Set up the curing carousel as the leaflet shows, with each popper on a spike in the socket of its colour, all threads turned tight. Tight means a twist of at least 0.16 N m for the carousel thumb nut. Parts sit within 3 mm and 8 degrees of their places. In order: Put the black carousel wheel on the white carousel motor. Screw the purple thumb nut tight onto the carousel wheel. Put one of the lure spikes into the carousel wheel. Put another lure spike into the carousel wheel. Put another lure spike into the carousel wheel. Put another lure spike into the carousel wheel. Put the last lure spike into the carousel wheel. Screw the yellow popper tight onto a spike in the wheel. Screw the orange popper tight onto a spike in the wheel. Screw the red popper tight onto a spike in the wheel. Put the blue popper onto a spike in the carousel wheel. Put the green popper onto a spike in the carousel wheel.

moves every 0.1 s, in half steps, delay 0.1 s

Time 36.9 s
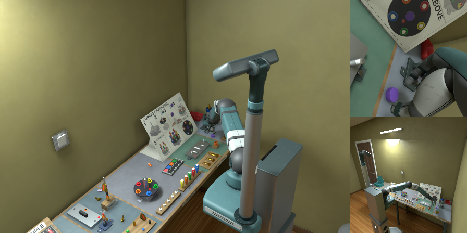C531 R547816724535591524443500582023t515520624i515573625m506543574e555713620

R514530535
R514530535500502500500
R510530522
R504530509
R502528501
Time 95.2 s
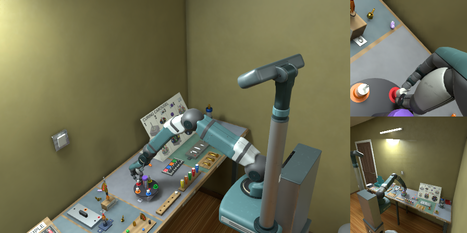C531 R437813605510599494415511551003t515535624i516560625m507544565e512695564

R500496500t500497500i500503500
R500478500t500495500i500505500
R500458500t500494500i499506500m500499503
R504440501498506503500i499503500m500498504
R510430500497510505500i500501500m500500507
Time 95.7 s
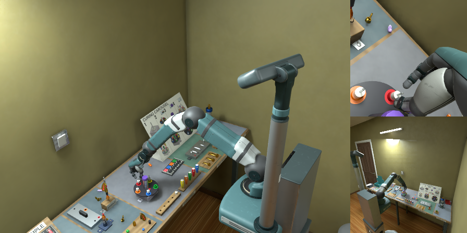C531 R437806605509599494415511552011t515529624i515566626m507543566e513692563

R519432496497512505500
R533444494494514505500m500501504
R548468490495516507500
R563494485495516507500m499500502
R580518482495518507500
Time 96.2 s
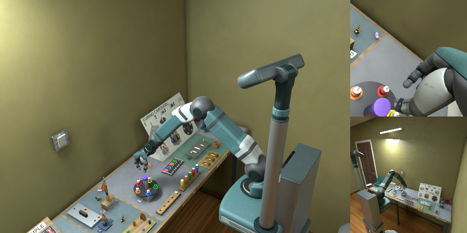C531 R446793603501599490422508562013t515527624i515566626m507543573e522678560

R591534480496520509500
R598540477495522511500m500500501
R600542479495524511500
R601544480496524509500
R600548478496522509500
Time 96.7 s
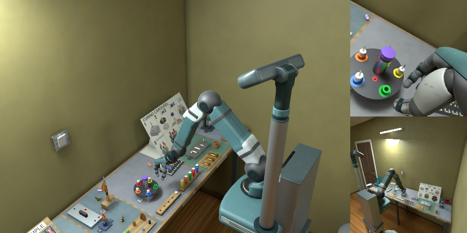C531 R471802597489598486436503577013t515527624i516566626m506543574e529672560

R586554481498520511500
R572562484498518511500
R547562491498514506500
R524558497499508504500
R507550500501504503500
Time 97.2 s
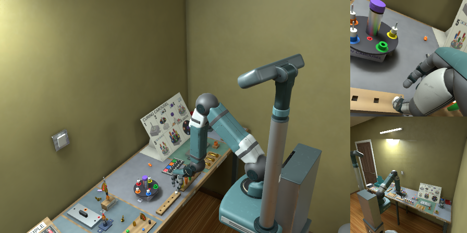C531 R489818592479597487449500586013t515527624i516566626m506543574e527679568

R502538501
R502520501
hold
R500500500
hold
Rt500505500i500494500
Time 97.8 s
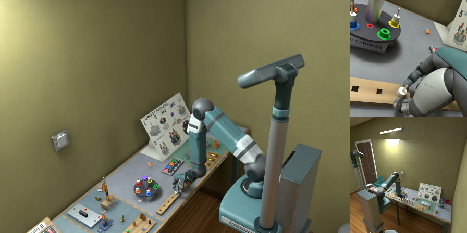C531 R489824593477597487450500586013t515527624i516566626m506543574e523687572

hold
R500500500t500505500i500494500
Rt500505500i500494500
Rt500504500i500499500
Rt500504500
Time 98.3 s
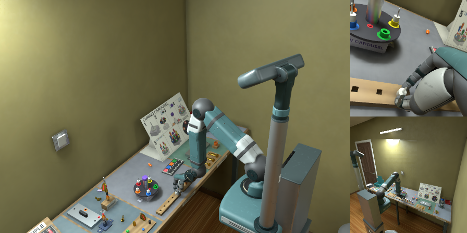C531 R489824593477597487450500586004t515533625i515560626m506543574e523687572

Rt500502499i501493498
Rt501506498i502488497m500500498
Rt501511496i503483495m500500497
Rt501513496m500500497
R501498498m500500497
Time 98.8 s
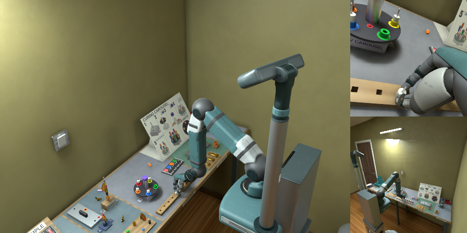C531 R489824593477597487450500586001t515535624i516558626m506544572e523687572

R501480498m500500497
R498460499m500500497
R482448502500498500500t502512496m500500497
R459448506500496500500
R433448512500492500500t502513496m500500497
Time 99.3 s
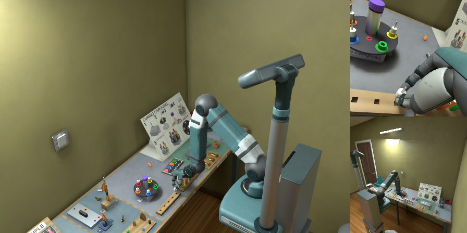C531 R487816593477597487449500586002t515534624i517558626m506544568e526680569

R415450514500490500500
R412454515500490500500m500500497
R421462513500492500500
R437478510500494500500
R458500505500496500500m500501498
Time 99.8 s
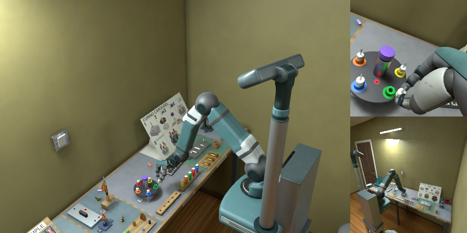C531 R466804597479597485442500581002t515534624i517557626m506544564e527675562

R477518501
R492528502
R499520502
hold
hold
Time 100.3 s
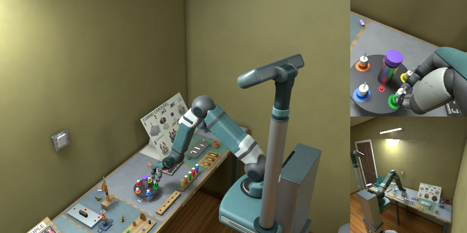C531 R461808598479597485441500581002t515534624i517557626m506545563e523679563

R502506501
R503514502
R503516502
R502514501
R501510503
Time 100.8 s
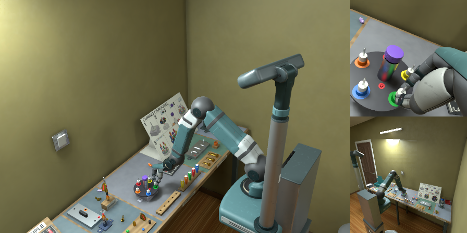C531 R462811598479597485441500581002t515534624i517558626m506545563e522681564

hold
R501502503
hold
hold
hold
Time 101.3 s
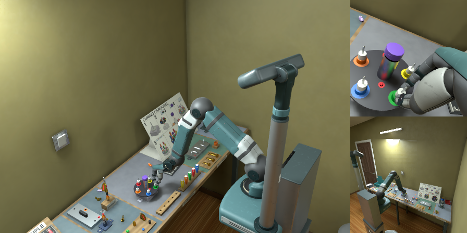C531 R462812598479597485441500581002t516534624i517557626m506545563e522682564

R500500500t501507498i501493498
Rt501500500i500499500
R500502500t500498500i500502500
R500498500t500496500i500504500
R500480500t499490500i499511499m500500502
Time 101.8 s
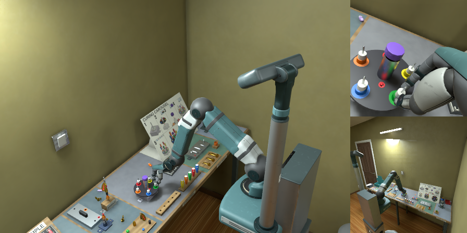C531 R462812598479597485441500581005t516532625i517559626m506545563e522682564

R502462501500502500500m500497504
R506454502499502502500t500496500i499506499m500500505
R513458502499504502500i499501500m500500506
R530472506499506502500m500500506
R552486509499510502500t500501500i500499500m500500502
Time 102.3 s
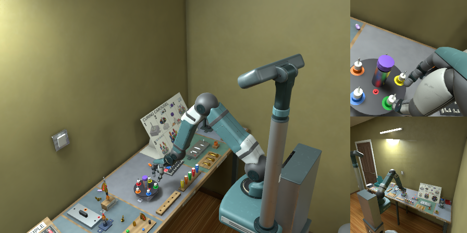C531 R464803599478596485443500582017t515525625i515569626m506544569e526675562

R573500514499516502500m500500502
R590512518499520502500m500500502
R599518519499522502500m500500502
R597520518499522502500m500500502
R581526517499520502500m500500502
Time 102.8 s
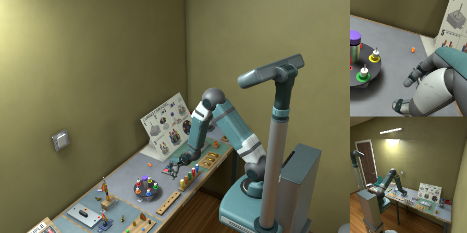C531 R486804603473596488457500590015t516526625i515568625m506543572e534671565

R563532514499516502500
R539540510499510502500
R520544506500506500500
R508542503
R502534501
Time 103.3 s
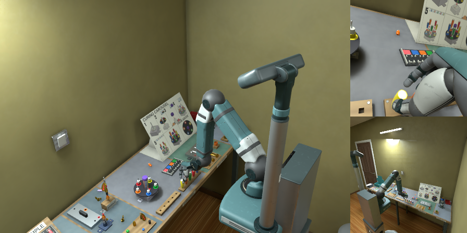C531 R497813605471595490467500594015t515526625i515568625m506543574e535677574

R502518501
R502506501
hold
hold
Rt500506500i500495500
hold
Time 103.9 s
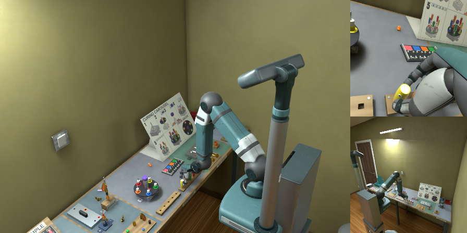C531 R498818605471595490467500595015t515526625i515568625m506543574e533681576

Ri500495500
Rt499505500i500495500
Rt499505500i500495500
Rt500501499i500498499
Rt501505498i501494498m500500499
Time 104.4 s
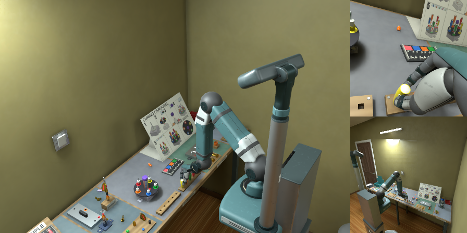C531 R498818605471595490467500595006t515532625i515563626m506543574e533681576

Rt501509497i501491497m500500497
R500496500
R500480500t501509497i501491497m500500497
R498462499500500500500m500500497
R490450500500498500500m500500497
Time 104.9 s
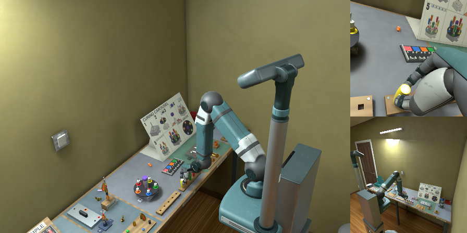C531 R498816605471595490467500595005t515533624i515561625m506543571e534680575

R477444501500496500500m500500497
R451442505500492500500
R427444508500488500500i501492498m500500497
R411450509500486500500
R401454510500486500500m500500497
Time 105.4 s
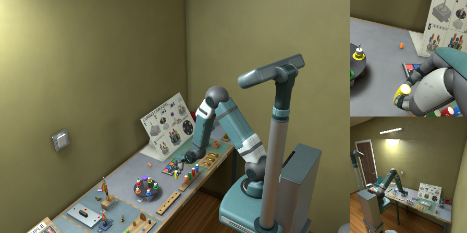C531 R488801606471595489462500592005t515532624i515561625m507544567e537669566

R399456509500488500500
R402458508499488502500
R409466508500490500500t501509498m500501498
R419478508500492500500
R441500505499494502500
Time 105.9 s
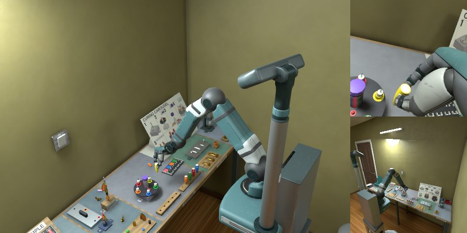C531 R462790609473595485451500587005t515533624i515561625m507544564e533670561

R462518503
R480528501502498501500
R493532500
R498522499
hold
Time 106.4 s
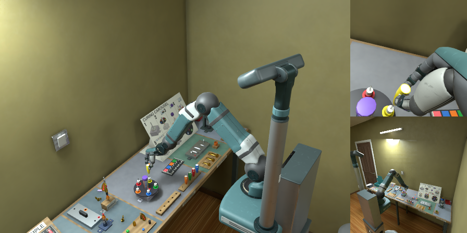C531 R452794610474595484448500586005t515533624i515561625m507545563e527676563

R503500499
hold
R500502500500500500500t501508498
R500510500501498498500t501506499i501493498
R501518498502496497500t501505499i501494498m500500501
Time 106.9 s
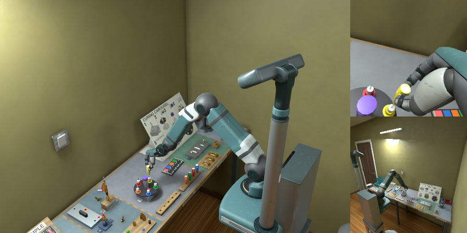C531 R452795610474595484449500586006t515533624i515561625m507545563e526676563

R501522498503492495500
R498520499506488492500t500505499i500495499m500500502
R497516501509482487500t500504499i500496499m500500502
R497512501513476485500m500499503
R497506498514472483500
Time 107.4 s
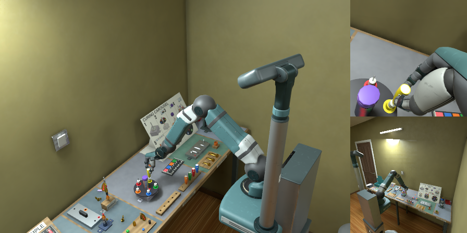C531 R452801610482597486440500580006t516532625i515562626m507545565e524679565

R497502498516470484500
R497500498516470484500m500500501
R497500498515470486500
R497500498516470487500m500500501
R498500496517470490500
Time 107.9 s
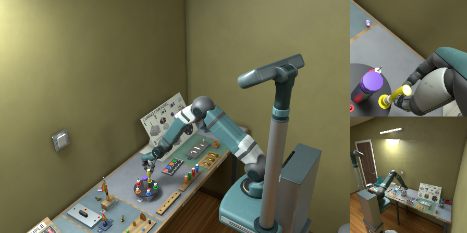C531 R452801610499600498420500560006t516532625i515562625m507544567e523680564

R499500494518472491500
R499500494518470491500
R498500496520470492500
R499500497519474494500
R499500497511484495500
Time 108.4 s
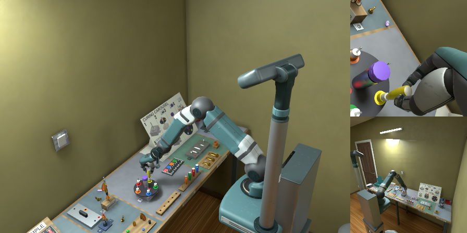C531 R452801609506599515408500538006t516532625i515562625m507543567e522680563

hold
R500500500
R500500500500500500500
Rt500503499i500497499m500500501
R500498500t500501500i500499500
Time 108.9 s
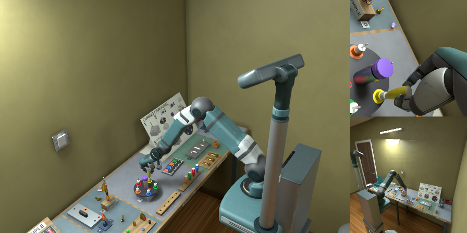C531 R452801609507597522404500529006t516532625i515562625m507543567e522680562

Rt500499500i500501500m500500499
Rt500497500i500503500m500500499
R502498501499502502500t500495500i500505500
R501498503489518505500t500494500i500506500m500500502
R501500506477532509500t500496500i500504500
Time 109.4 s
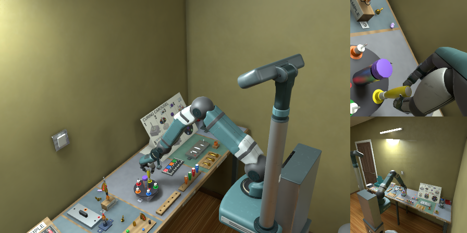C531 R452801609506598521405500531012t515528625i515566626m507543567e522680562

R501502506473540511500
R501502506474542514500m499500502
R504500505476542517500m499500502
R505500503478540519500m500500502
R505502503479540520500i500499500m500500502
